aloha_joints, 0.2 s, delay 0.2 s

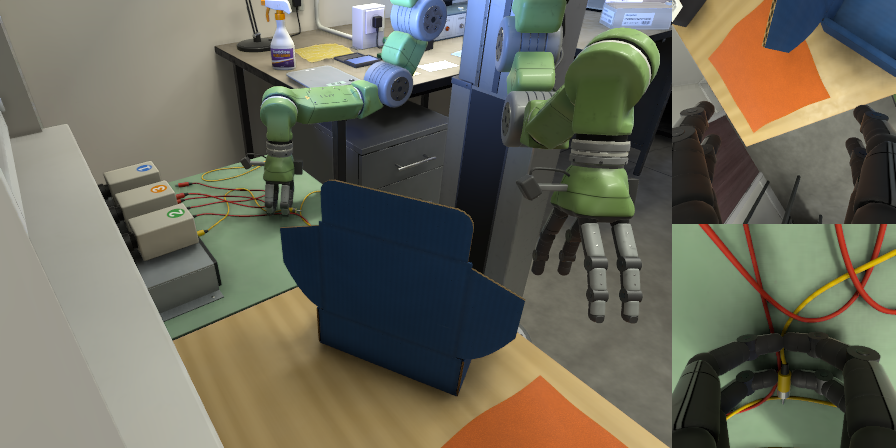R joints -2 -26 44 79 150 109 -88, 437 -164 0, 14 9 -99, -56 -81 -16, 0, tips 18 -7 132, 18 6 133, -18 13 129, -18 -14 131. L joints 50 -27 72 82 128 138 137, 350 519 220, 22 26 -94, -48 -81 -34, 126, tips 18 74 147, 18 -74 147, -18 -74 147, -18 74 147. Torso joints 714. Base. Camera 838 743 619, -44 -71 -55, -84 54 -2
[0.871, -0.467, 1.263, 1.433, 2.228, 2.402, 2.383, 1.00, 0.018, 0.074, 0.147, 0.018, -0.074, 0.147, -0.018, -0.074, 0.147, -0.018, 0.074, 0.147, -0.029, -0.451, 0.776, 1.384, 2.619, 1.903, -1.535, 0.00, 0.018, -0.007, 0.132, 0.018, 0.006, 0.133, -0.018, 0.013, 0.129, -0.018, -0.014, 0.131, 0.714, 0.000, 0.000, 0.000]

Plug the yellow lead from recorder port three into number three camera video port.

[0.871, -0.467, 1.264, 1.433, 2.228, 2.403, 2.383, 1.00, 0.018, 0.074, 0.147, 0.018, -0.074, 0.147, -0.018, -0.074, 0.147, -0.018, 0.074, 0.147, -0.031, -0.457, 0.781, 1.391, 2.616, 1.908, -1.535, 0.00, 0.019, 0.014, 0.114, 0.018, -0.025, 0.104, -0.018, -0.015, 0.109, -0.018, 0.017, 0.108, 0.714, 0.000, 0.000, 0.000]
